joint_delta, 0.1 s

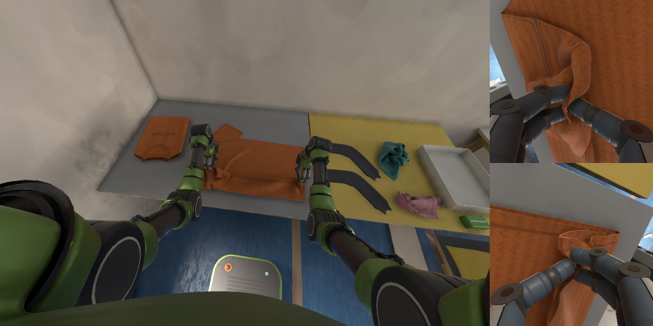R joints 2 25 71 13 -87 161, 574 -217 49, -47 0 -88, -83 -35 44, 0, tips 0 -5 141, 12 7 144, -12 8 144. L joints 6 26 71 12 -87 161, 577 260 54, -47 -1 -88, 85 -27 -45, 0, tips 0 5 140, 12 -9 144, -12 -8 144. Torso joints 660. Base. Head 8 56. Camera 106 10 853, 55 8 -83, 14 -99 0

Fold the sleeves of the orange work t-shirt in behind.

R500496502500501499500t500521487i500481490m500481491 L500498500500502500500t500480488i500518492m500518491 B500500500
